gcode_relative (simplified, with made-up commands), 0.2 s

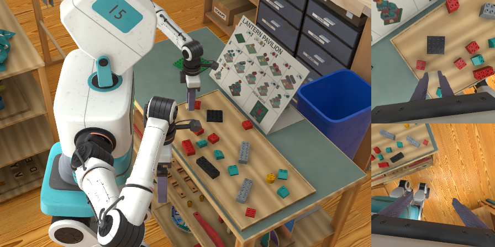R 240 -260 1063, 0 0 -100, 0 -100 0, 128. L 344 316 811, 1 0 -100, 11 -99 0, 31. Base. Camera 251 -1136 2146, 4 71 -70, 100 -2 3

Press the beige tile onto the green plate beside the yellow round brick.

T2 G91 G1 X-0.9 Y41.4 Z10.8 A-0.2 B-0.4 C5.4 S0.0
